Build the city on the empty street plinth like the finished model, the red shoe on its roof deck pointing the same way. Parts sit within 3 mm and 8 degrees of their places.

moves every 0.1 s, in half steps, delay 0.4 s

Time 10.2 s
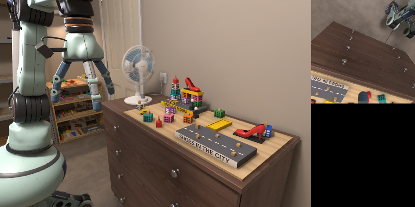C518 R459527362500600500446500584142t500418647i571541647m429541647e398466424

hold
B500499500
B501497501
B503493501
B504489502
B505486502
B507483503
B508480503
B509477504
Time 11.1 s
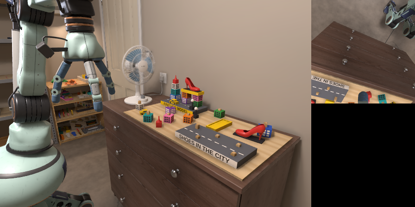C518 R460527362500600500446500584142t500418647i571541647m429541647e399466423

B510474504
B511472504
B511470505
B512468505
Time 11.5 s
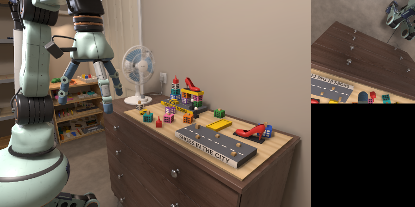C518 R467527358500600500445500584142t500418647i571541647m429541647e406466419

B513466506
B514464506
B515463506
B515462506
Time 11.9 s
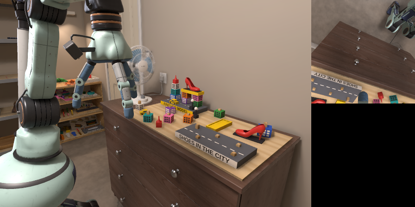C518 R477527352500600500444500583142t500418647i571541647m429541647e416466411

B515462506
B515461506
B515461506
B514462506
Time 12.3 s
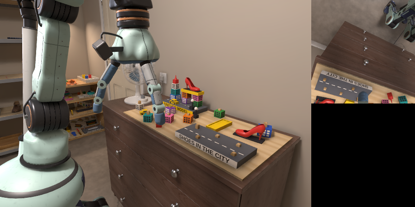C518 R494527343500600500443500582142t500418647i571541647m429541647e430466402

B514463506
B514464506
B514465506
B513466506
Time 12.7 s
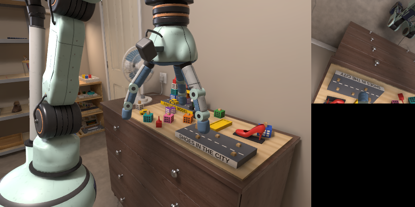C518 R510527334500600500441500581142t500418647i571541647m429541647e446466392

B512468505
B512470505
B511472505
B510475504
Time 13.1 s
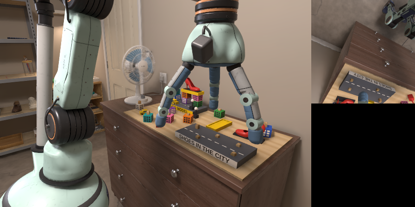C518 R526527327500600500440500580142t500418647i571541647m429541647e460466383

B509478503
B507480503
B506483503
B505486503
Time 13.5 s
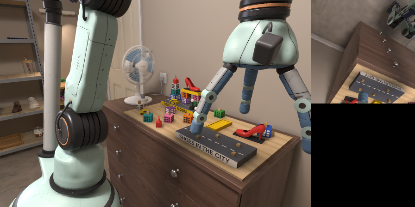C518 R538527321500600500438500579142t500418647i571541647m429541647e473466376

B504490502
B503494501
hold
hold
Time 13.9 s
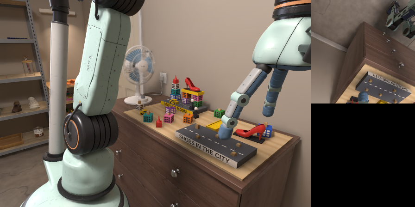C518 R548527316500600500438500578142t500418647i571541647m429541647e481466371

hold
hold
hold
R506496509500502500500t500508500i493496500m507496500
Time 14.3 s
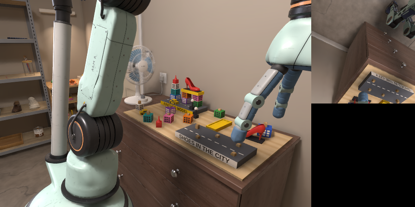C518 R551527315500600500437500578142t500418647i571541647m429541647e484466370

R512494523500506500500t500512500i490494500m510494500
R524506545500508498500t500511500i490495500m510495500
R534522566500510498500t500508499i491495499m509495499
R543532582502512498500t500506500i491495500m509495500
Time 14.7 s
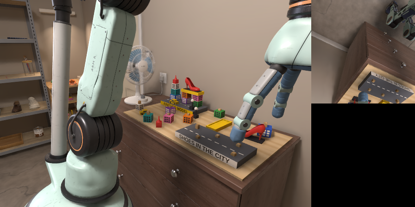C518 R551527315500600500437500578142t500418647i571541647m429541647e484466370

R549534587502512498500t500505500i491494500m509494500
R548534589502514498500t500506500i490494500m510494500
R548534591503514496500t500507500i490494500m510494500
R549536593503514496500t500508500i490494500m510494500
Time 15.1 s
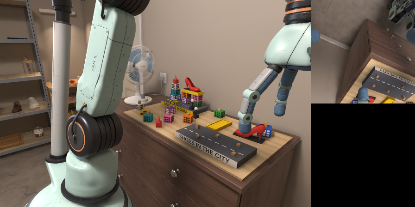C518 R556529324501600500442501581120t500431647i559534647m441534647e483466372

R550536591503514496500t500508500i496498500m504498500
R550536591503512496500t500508500i496498500m504498500
R548536591503512496500t500508500i497498500m503498500
R548536591503514496500t500504500i499500500m501500500
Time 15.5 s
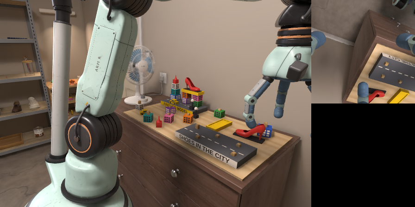C518 R566537344502600501450500587097t500439647i547527647m453527647e485466375

R550536591502514498500t500507500i487492498m513492498
R550536591502514498500t500504500i499499500m501499500
R550536591503514496500t500510499i489493498m511494498
R548536591503514496500t500501500i505503501m495503501
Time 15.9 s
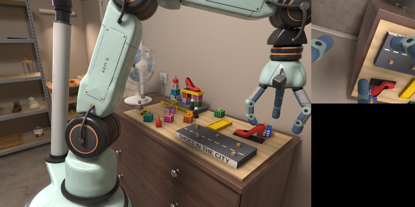C518 R577544364504600501459500591081t500449647i541524647m459524647e490468378

R548536589505512497500i504503500m496503500
R550536589505512497500
R550536589503514496500t500498500
R548536591502514498500
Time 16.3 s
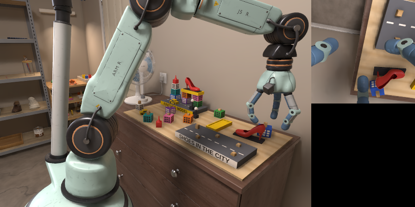C518 R588552384505600502470500595067t500456647i535520646m465520646e500473381

R548536591502512498500
R550536589503512496500
R550534589505514497500
R548534589505514497500
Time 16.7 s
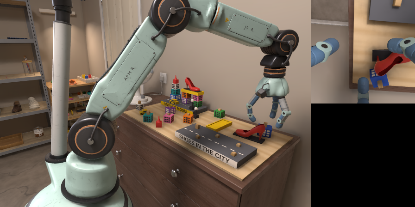C518 R599560404507600503479499598073t500455647i539522646m461523646e511481388

R545534584503512496500
R536528568503510496500
R527520550502508498500
R514510525
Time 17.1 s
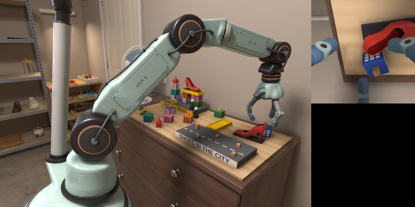C518 R609568424508600504489497599074t500455647i539523646m461523646e522493396

hold
hold
hold
R504514499500500498500
